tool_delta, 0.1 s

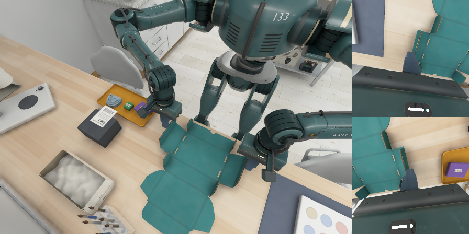R -66 538 324, -6 99 -11, -87 0 50, 0. L 204 539 163, -6 99 -11, -86 0 51, 0. Base. Camera 646, -4 83 55, 100 5 0

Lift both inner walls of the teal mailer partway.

R499489498500500500501 L501511497500500500500
